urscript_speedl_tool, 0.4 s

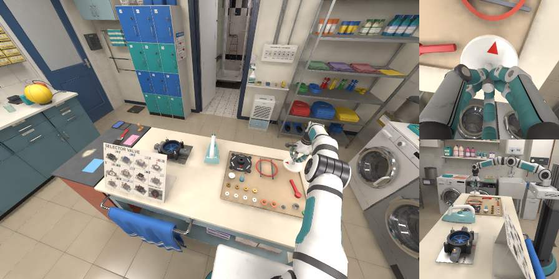R 567 727 630, 0 100 1, 84 0 54, 12, tips 0 -14 146, 12 -4 146, 8 11 146, -8 12 146, -14 -5 147. Base. Head 15 41. Camera 861, 0 66 75, 100 0 0

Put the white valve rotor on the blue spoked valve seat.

speedl(in_tool([0.002, 0.000, -0.024, 0.00, 0.00, 0.00]), a=5)
rq_move(241)
set_thumb([0.000, 0.006, -0.005])
set_index([-0.007, 0.003, -0.010])
set_middle([-0.005, -0.010, -0.010])
set_ring([0.005, -0.008, -0.010])
set_little([0.010, 0.003, -0.009])
set_base([0.000, 0.000, 0.000])
set_head([0.00, 0.00])
